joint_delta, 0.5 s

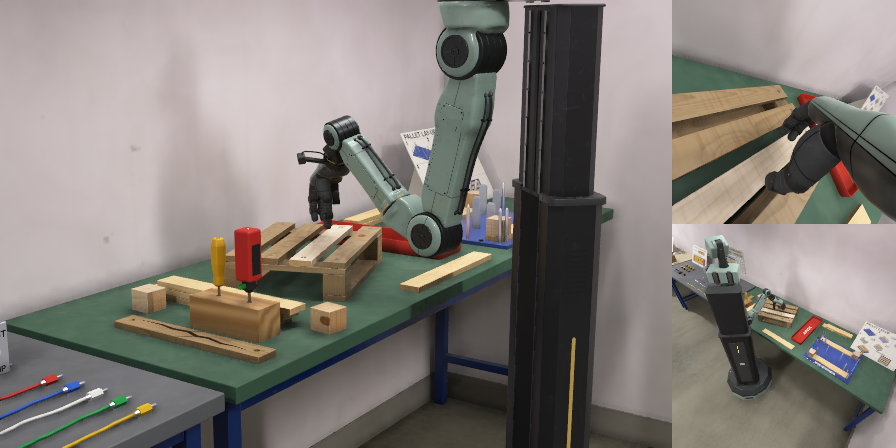R joints 51 7 126 -20 -100 24, 335 -404 1002, -1 -1 -100, 9 -100 0, 70, tips 20 11 149, 31 101 150, 8 101 150, -13 48 80. Torso joints 714. Base. Camera 673 1958 1496, -15 -97 -21, -99 16 0

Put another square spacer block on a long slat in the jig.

R327545419480517556499t500499500i500501500m500500500r500500500
